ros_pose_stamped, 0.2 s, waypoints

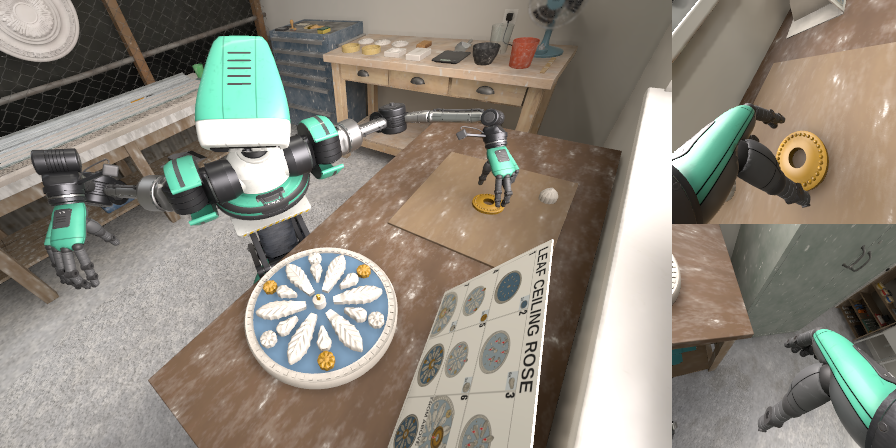R 284 -414 1021, -2 2 -100, 93 -36 -2, 96, tips 15 -12 123, 21 106 124, 4 107 126, -12 107 121, -28 104 102. L 440 619 862, 1 -1 -100, -95 31 -2, 96, tips 16 12 123, 24 -105 125, 7 -106 125, -10 -40 66, -21 -39 59. Base. Camera 930 -107 1486, -68 27 -68, 45 89 -10
right_pose: {position: {x: 0.2844, y: -0.4138, z: 1.0207}, orientation: {x: -0.824, y: -0.567, z: 0.002, w: 0.011}}
right_gripper: {position: 0.0960}
right_thumb: {thumb_x: 0.0151, thumb_y: -0.0122, thumb_z: 0.1230}
right_index: {index_x: 0.0211, index_y: 0.1059, index_z: 0.1241}
right_middle: {middle_x: 0.0039, middle_y: 0.1067, middle_z: 0.1255}
right_ring: {ring_x: -0.0122, ring_y: 0.1069, ring_z: 0.1213}
right_little: {little_x: -0.0283, little_y: 0.1043, little_z: 0.1023}
left_pose: {position: {x: 0.4400, y: 0.6186, z: 0.8617}, orientation: {x: -0.589, y: 0.808, z: -0.009, w: 0.001}}
left_gripper: {position: 0.0960}
left_thumb: {thumb_x: 0.0155, thumb_y: 0.0119, thumb_z: 0.1231}
left_index: {index_x: 0.0238, index_y: -0.1051, index_z: 0.1245}
left_middle: {middle_x: 0.0065, middle_y: -0.1060, middle_z: 0.1251}
left_ring: {ring_x: -0.0099, ring_y: -0.0400, ring_z: 0.0661}
left_little: {little_x: -0.0212, little_y: -0.0394, little_z: 0.0592}
base: {forward: 0.0000, left: 0.0000, turn_left: 0.000}

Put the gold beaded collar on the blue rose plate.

right_pose: {position: {x: 0.2845, y: -0.4140, z: 1.0206}, orientation: {x: -0.824, y: -0.567, z: 0.002, w: 0.011}}
right_thumb: {thumb_x: 0.0149, thumb_y: -0.0120, thumb_z: 0.1231}
right_index: {index_x: 0.0211, index_y: 0.1056, index_z: 0.1243}
right_middle: {middle_x: 0.0039, middle_y: 0.1065, middle_z: 0.1255}
right_ring: {ring_x: -0.0121, ring_y: 0.1067, ring_z: 0.1213}
right_little: {little_x: -0.0283, little_y: 0.1037, little_z: 0.1027}
left_pose: {position: {x: 0.4391, y: 0.6205, z: 0.8533}, orientation: {x: -0.592, y: 0.806, z: -0.005, w: 0.002}}
left_thumb: {thumb_x: 0.0154, thumb_y: 0.0122, thumb_z: 0.1234}
left_index: {index_x: 0.0240, index_y: -0.1061, index_z: 0.1242}
left_middle: {middle_x: 0.0065, middle_y: -0.1065, middle_z: 0.1260}
left_little: {little_x: -0.0218, little_y: -0.0395, little_z: 0.0587}
base: {forward: 0.0001, left: -0.0001, turn_left: 0.000}
